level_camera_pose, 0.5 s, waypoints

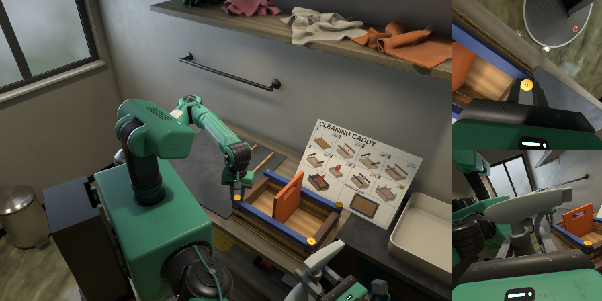R 183 687 430, -61 1 79, 78 17 60, 51. L 30 870 849, -1 100 1, -98 -1 22, 25. Base. Camera 1000, -1 61 79, 100 2 0
R546672358439501579578517560051 L507717462499600501402499522025 B500500500

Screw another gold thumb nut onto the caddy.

R546672357439501579578517560046 L508717462499600501402499520042
